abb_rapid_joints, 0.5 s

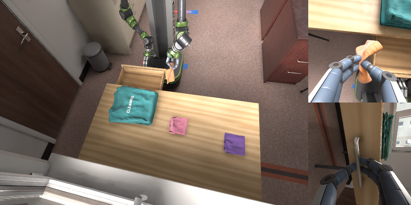R joints -50 -23 100 -31 -58 63, 416 -55 706, 96 0 -27, 27 1 96, 3, tips 0 -14 144, 12 7 146, -12 7 146. L joints 11 17 114 48 -115 100, 566 236 942, 27 0 -96, 0 -100 0, 0, tips 0 11 145, 12 -4 147, -12 -4 147. Torso joints 568. Base. Camera 1382 398 2022, -41 -20 -89, -22 97 -11
T_ROB_R: MoveAbsJ [-50.3,-22.6,99.6,-31.1,-57.7,62.6], vmax, fine, tool0;
T_ROB_R: g_MoveTo 3.2;
T_ROB_R: Set_thumb [0.0,-13.6,144.2];
T_ROB_R: Set_index [11.5,6.8,146.0];
T_ROB_R: Set_middle [-11.5,6.6,146.4];
T_ROB_L: MoveAbsJ [11.3,17.0,113.9,47.5,-114.8,100.1], vmax, fine, tool0;
T_ROB_L: g_MoveTo 0.0;
T_ROB_L: Set_thumb [0.0,10.7,145.1];
T_ROB_L: Set_index [11.5,-4.0,147.0];
T_ROB_L: Set_middle [-11.5,-3.8,146.7];
Set_torso [568.3];
Set_base [0.0,0.0,0.0];

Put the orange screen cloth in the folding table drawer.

T_ROB_R: MoveAbsJ [-54.4,-24.4,101.0,-32.2,-59.6,66.7], vmax, fine, tool0;
T_ROB_R: g_MoveTo 0.0;
T_ROB_R: Set_thumb [0.0,13.6,128.1];
T_ROB_R: Set_index [11.5,-14.7,133.6];
T_ROB_R: Set_middle [-11.5,-15.9,132.9];
T_ROB_L: MoveAbsJ [11.4,16.9,114.1,47.6,-114.8,100.1], vmax, fine, tool0;
T_ROB_L: Set_thumb [0.0,-6.3,137.1];
T_ROB_L: Set_index [11.5,10.5,139.5];
T_ROB_L: Set_middle [-11.5,10.1,139.8];
Set_base [0.0,0.1,0.0];
